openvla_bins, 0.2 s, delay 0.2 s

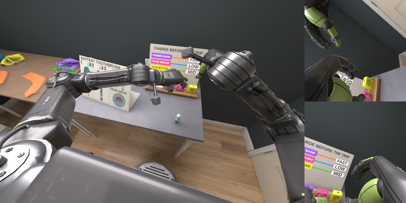R 205 -135 432, 0 15 99, 46 -88 13, 48, tips 15 15 124, 24 78 125, 6 78 125, -10 41 66, -22 39 60. L 123 -67 508, 34 26 90, -89 39 22, 42, tips 15 -19 124, 23 -76 125, 6 -75 125, -10 -40 66, -22 -39 60. Base. Camera 619, 0 -62 -79

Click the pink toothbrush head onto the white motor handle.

128 128 128 128 128 128 127 128 128 128 128 128 128 128 128 128 128 128 128 128 128 128 107 104 117 120 119 129 110 128 128 128 128 128 128 128 128 128 128 128 128 128 128 128 128 128 128
